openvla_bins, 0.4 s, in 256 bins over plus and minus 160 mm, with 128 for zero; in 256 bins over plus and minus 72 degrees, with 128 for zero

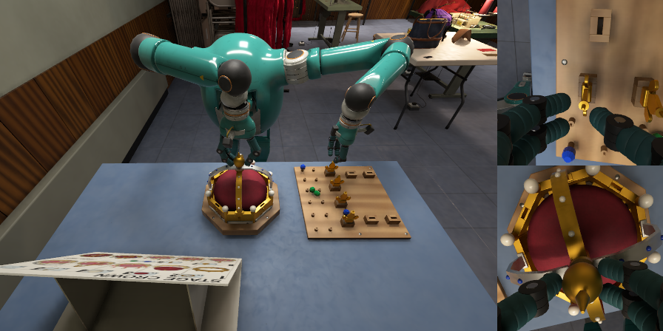R -25 -15 630, 2 72 69, -97 -14 17, 29, tips 0 -23 146, 12 22 146, -12 23 146. L 299 -32 771, 2 63 77, -1 77 -63, 15, tips 0 16 145, 12 -16 146, -12 -16 146. Base. Camera 1421, -2 -72 -70

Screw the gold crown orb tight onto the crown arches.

128 128 128 128 122 122 68 128 126 128 128 128 128 128 128 128 128 128 128 128 128 128 32 128 128 128 128 128 128 128 128 128 128 128 128
